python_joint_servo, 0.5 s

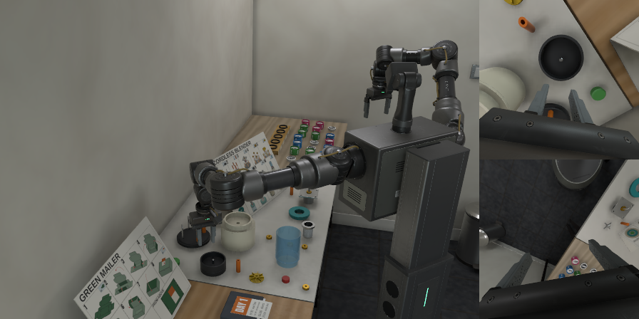R joints 141 32 -133 97 -75 40 144, 517 -325 382, 0 0 -100, 0 100 0, 110. L joints 111 92 -121 104 -81 -3 96, 317 620 94, 0 0 -100, 10 100 0, 40. Torso joints 745. Base. Camera -1043 1169 1092, 81 -41 -42, -45 -89 0
right.servo_j([2.468, 0.557, -2.322, 1.693, -1.301, 0.700, 2.515])
right.gripper.move(0.110)
left.servo_j([1.936, 1.609, -2.106, 1.809, -1.406, -0.058, 1.674])
left.gripper.move(0.040)
torso.move(0.745)
base.move(0.000, 0.000, 0.000)

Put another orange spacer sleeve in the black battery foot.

right.servo_j([2.464, 0.565, -2.313, 1.698, -1.308, 0.693, 2.515])
left.servo_j([1.533, 1.786, -1.688, 2.133, -1.433, -0.076, 1.992])
torso.move(0.746)
